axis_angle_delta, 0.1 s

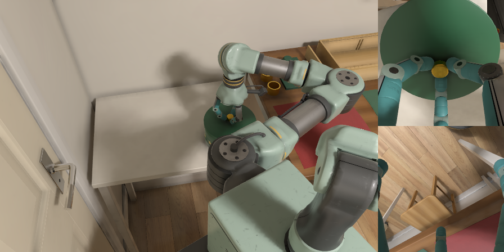R 379 59 154, 0 0 -100, 0 100 0, 142, tips 0 -82 147, 71 41 147, -71 41 147. L 243 489 112, 0 0 -100, -8 -100 0, 20, tips 0 17 146, 16 -10 146, -15 -9 146. Base. Camera -197 -73 884, 30 58 -75, 87 -50 -4

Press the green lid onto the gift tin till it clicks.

right position: 0.0 0.0 0.0; rotation: 0.65 -0.76 0.06 0.1
left position: 0.0 -0.1 -0.2; rotation: -0.02 1.00 -0.09 0.1; gripper: 2.4; thumb: 0.0 0.3 0.0; index: 0.3 -0.1 0.0; middle: -0.3 -0.2 0.0
base: 0.0 0.0 0.0
